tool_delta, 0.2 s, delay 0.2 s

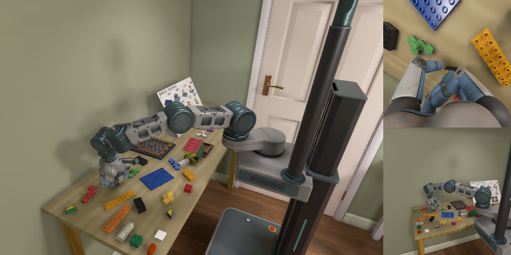R -301 676 758, -2 96 28, -69 19 -70, 29, tips 0 -24 157, -23 0 97, 0 24 158, 14 0 131. Base. Camera 701, 2 47 88, 100 -4 0

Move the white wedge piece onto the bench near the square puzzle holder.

R500500500500500500486t500506501i499500501m500492500r503500498 B500500500
